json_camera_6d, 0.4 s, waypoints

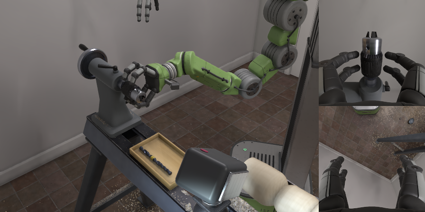R -49 -416 1448, 5 81 58, -29 57 -77, 126, tips 18 -74 147, 18 74 147, -18 74 147, -18 -74 147. L -95 -44 973, -74 41 -54, -3 -82 -57, 55, tips 18 35 135, 18 -35 135, -18 -35 135, -18 36 135. Camera 1649, -4 -81 -58
{"right": {"position": [-0.049, -0.416, 1.448], "rotation": [0.957, 0.131, -0.259, -0.287, 0.565, -0.773], "gripper": 0.126, "thumb": [0.018, -0.074, 0.147], "index": [0.018, 0.074, 0.147], "middle": [-0.018, 0.074, 0.147], "ring": [-0.018, -0.074, 0.147]}, "left": {"position": [-0.095, -0.044, 0.973], "rotation": [0.677, 0.405, -0.614, -0.029, -0.819, -0.573], "gripper": 0.055, "thumb": [0.018, 0.035, 0.135], "index": [0.018, -0.035, 0.135], "middle": [-0.018, -0.035, 0.135], "ring": [-0.018, 0.036, 0.135]}}

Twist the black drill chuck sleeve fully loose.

{"right": {"position": [-0.049, -0.416, 1.448], "rotation": [0.957, 0.132, -0.259, -0.287, 0.564, -0.774], "gripper": 0.126, "thumb": [0.018, -0.074, 0.147], "index": [0.018, 0.074, 0.147], "middle": [-0.018, 0.074, 0.147], "ring": [-0.018, -0.074, 0.147]}, "left": {"position": [-0.095, -0.046, 0.972], "rotation": [0.672, 0.427, -0.605, 0.229, -0.897, -0.378], "gripper": 0.054, "thumb": [0.018, 0.035, 0.135], "index": [0.018, -0.035, 0.135], "middle": [-0.018, -0.035, 0.135], "ring": [-0.018, 0.036, 0.135]}}
